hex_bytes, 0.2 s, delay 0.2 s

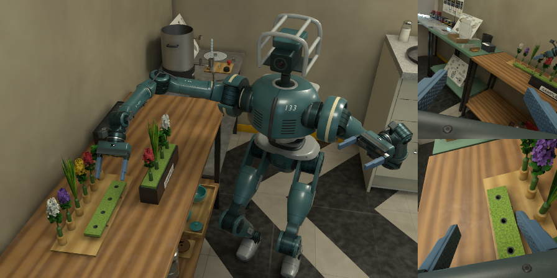R -347 914 1130, -10 68 -73, -99 1 15, 80. L 479 794 1090, -88 12 -46, -46 -4 88, 110. Base. Camera 1080, 0 56 83, 100 0 0

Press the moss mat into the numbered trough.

76B86C8AD80080080045D800800800800800800000800800800
